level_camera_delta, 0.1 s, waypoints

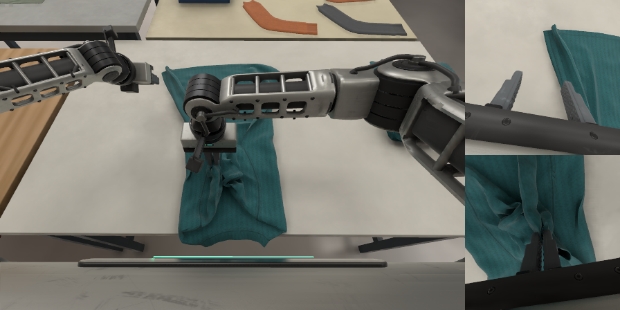R -48 458 250, -1 100 0, -100 -1 0, 5. L -262 428 504, 1 76 65, 100 0 -1, 59. Base. Head 0 60. Camera 1338, 0 87 50, 100 0 0

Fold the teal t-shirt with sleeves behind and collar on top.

R530500500501501499501 L499500500499500500500 B500500500 E500497
